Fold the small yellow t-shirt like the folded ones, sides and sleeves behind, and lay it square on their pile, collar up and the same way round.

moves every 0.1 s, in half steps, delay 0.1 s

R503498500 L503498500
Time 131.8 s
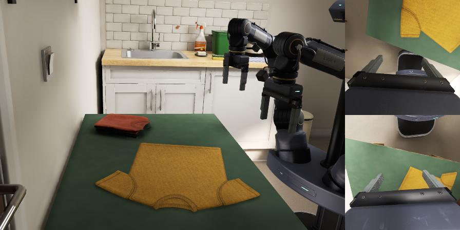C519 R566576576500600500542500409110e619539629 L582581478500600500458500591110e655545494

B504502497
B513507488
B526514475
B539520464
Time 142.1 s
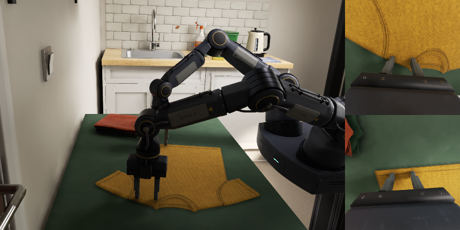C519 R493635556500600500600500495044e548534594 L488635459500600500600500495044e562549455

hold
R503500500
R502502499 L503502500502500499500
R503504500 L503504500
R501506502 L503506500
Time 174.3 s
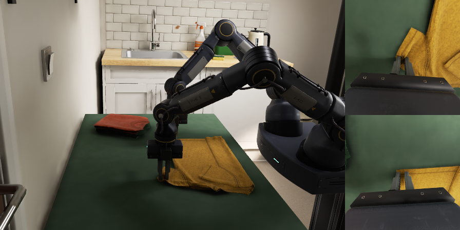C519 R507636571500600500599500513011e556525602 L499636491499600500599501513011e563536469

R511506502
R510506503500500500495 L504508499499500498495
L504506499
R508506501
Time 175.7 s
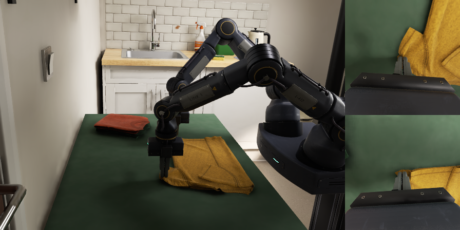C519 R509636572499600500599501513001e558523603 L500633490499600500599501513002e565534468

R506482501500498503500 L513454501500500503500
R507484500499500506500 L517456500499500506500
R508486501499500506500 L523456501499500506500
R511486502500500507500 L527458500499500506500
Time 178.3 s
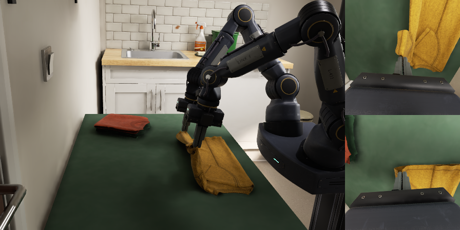C519 R519625573481598498597519513001e573509605 L526607493483598498598518513002e594506465

R522498504499500508500 L543502506499500506500
R521500502500500507500 L543510506499500506500
R521502502500500507500 L543514506499500506500
R521502502499500508500 L545518505499500506500
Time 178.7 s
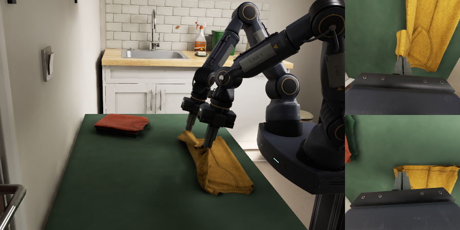C519 R523624574476597497596524513001e577507605 L535608494478598497597522512002e601503465

R520504503499500508500 L543522506500500507500
R520504503499500508500 L542526507500500507500
R517506503500500507500 L538528505499500506500
R517510503500500507500 L536532506499500506500
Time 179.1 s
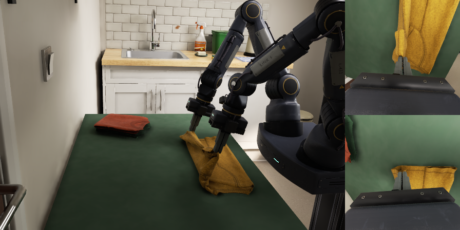C519 R527625575470595496595530512001e580505603 L544613495474596497596526512002e604501466

R516514501499500508500 L533534506499500506500
R516516501499500508500 L532536507499500506500
R525522497498500504500e495494413 L529536507
R523522498500500503500e497498377 L525536504500500503500
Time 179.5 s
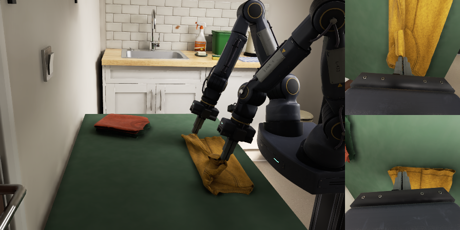C519 R530629575465594495593535512001e581503596 L550620497470595496595530512002e603500471

R508510501500500507500e504504377 L521532502499500506500
R499504506501500512500e503510407 L518530502
R502506506500500510500 L515526504500500503500
R505510504 L512526504500500503500
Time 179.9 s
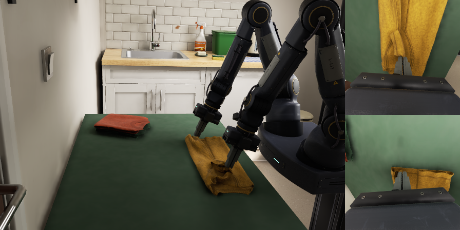C519 R532631575461592495591539512001e581503573 L554627498468595496594532512002e599500479

R504508502501502504500 L512522504
R504508502501500504500 L511520502500500503500
L507514500e485508513
L503506500e493504507
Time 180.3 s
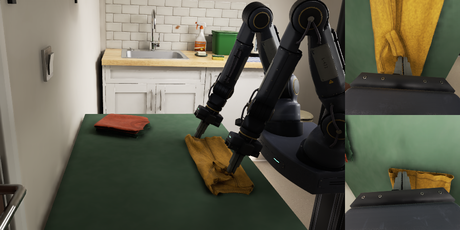C519 R533633575459591495590542512001e580506564 L556632498467594495593534512002e596502486

Le498502504
hold
hold
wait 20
R503500500498500501510 L503498500501500502510
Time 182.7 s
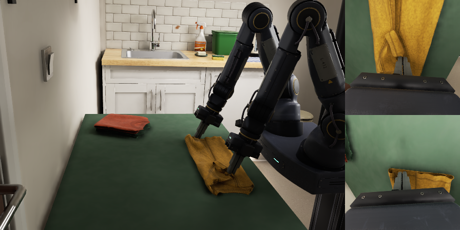C519 R533633575459591495590542512001e580506564 L556633498467594495593534512002e595503487

R503498500498502501507 L503498500501500502507
R503498500498502501512 L503496500500500503512
R500496500
R501496502501500502516 L503496500500500500517
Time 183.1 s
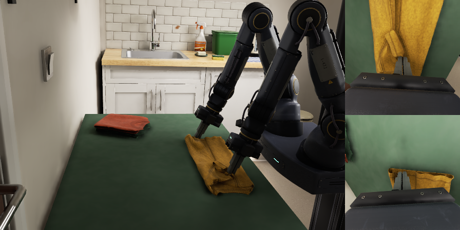C519 R533633575458591494590542511001e580507564 L556632498466594496593535512002e595503486

R502494499 L504494499
R504494499500500500500 L506492501
R510490500499500496500 L513490501499500496500
R515486504501500492500 L518488502501500492500
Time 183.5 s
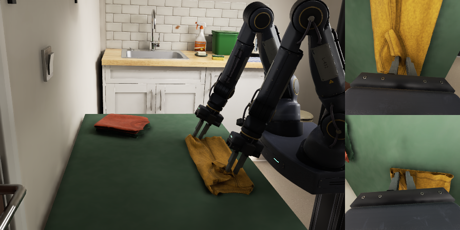C519 R533633575458590495590543511017e581506564 L557631498466594496593535512019e596502486

R518480505501500492500 L519480506502500489500
R518478505500500490503 L520476503502500489503
R515474504501500487500 L517472503501500487500
R507468507503500483507 L512468504501500487504
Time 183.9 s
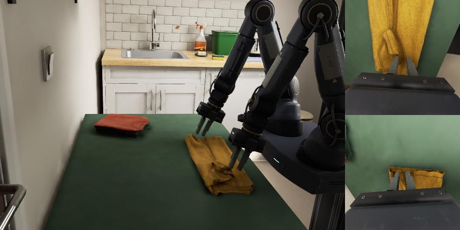C519 R536629576464593495592537511017e584501578 L560628499472596496595528512022e601499482

R500460510505500482500 L506460508502500486500
R498454511502500479504 L502452510501500484503
R496448512501500477500 L499442516501500484500
R492442516503500476505 L497436520504500485504
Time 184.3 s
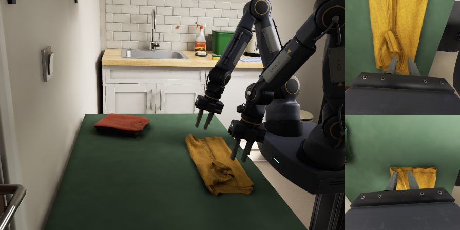C519 R537622578475597497596525512028e589500603 L561620500482598497597518513029e607499471

R484438519503500476500 L494428523504500485500
R479436519502500479500 L494426526502500486500
R486456515502500486500 L497448520500500490500
R496480505
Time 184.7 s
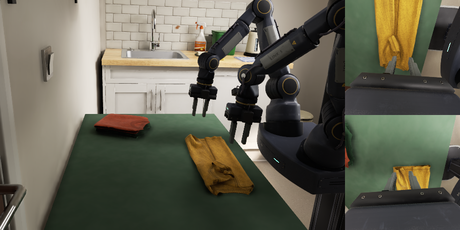C519 R533609582491600499599509512033e592500609 L560605505492600499599508513033e612498466

hold
R502500499500500500500
hold
hold
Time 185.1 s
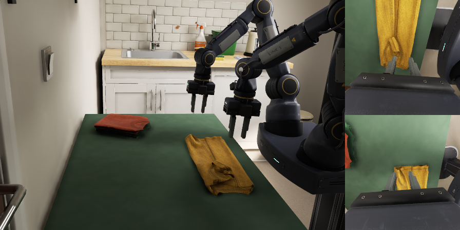C519 R532607582494600499599506512033e592500609 L560603506494600499599506513033e612498466

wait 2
R500502497500492500500 L499502498500492500500
R499504496499482498500 L494506499500484500500
R495506493499476498500 L493510500500478500500
R495508493499476498503 L493512500502476499503
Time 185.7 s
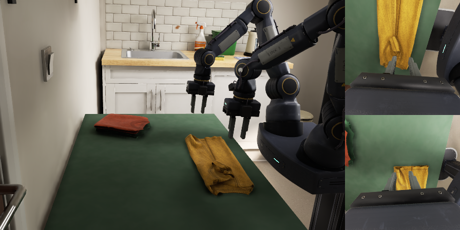C519 R532607582495600499598505518033e591501609 L559604506495600499598506518033e611498467

R496508491499474498500 L492512499503474500500
R496508491499472496500 L490514500500472500504
R496510491499470496500 L490514500500470500500
R495510489498468497500 L488516501502468499500
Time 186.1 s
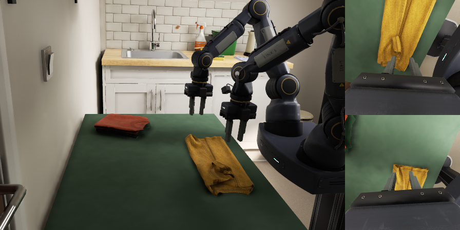C519 R531609580497600498593503536036e588502609 L557606505495600499593505536037e608499469

R495510489499466498500 L489516498503466500500
R495510489500464497500 L487516499500466500503
R495512489499464496500 L487518499500464500500
R493512490498462497503 L487518499502462499500
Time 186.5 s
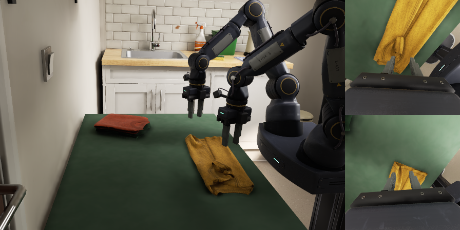C519 R530612578500600497582501557036e584504609 L554610505496600498582504557040e604500471

R495512489498462497500 L487518499502462499500
R495512489499464496500 L487516499502464499503
R494512487499464496500 L486518498502464499500
R493512490499464498500 L486518498501464502500
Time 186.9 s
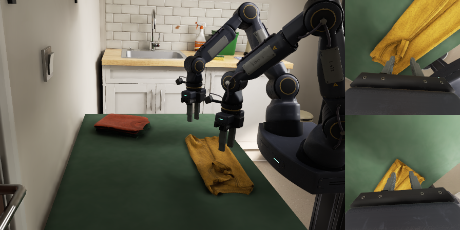C519 R528615576505600496564500577039e578507609 L551614505498600498563503577043e600501475

R495512489499462498500 L487518499501464502500
R495512489498462497500 L488518501502462499500
R495512489499464496500 L487518499502464499500
R493510490499464496503 L487516499502464499504
